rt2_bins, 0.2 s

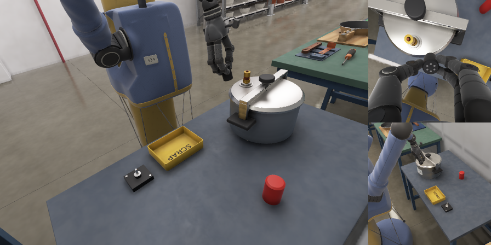R 539 94 1018, 21 15 -97, 39 -92 -6, 26, tips 0 -25 175, 15 23 177, -15 24 177. Base. Camera 1106 -405 1322, -72 37 -59, 52 85 -10

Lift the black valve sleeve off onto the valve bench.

0 119 107 109 147 136 61 237 128 128 128 128 128 128 128 128 128 128 128 128
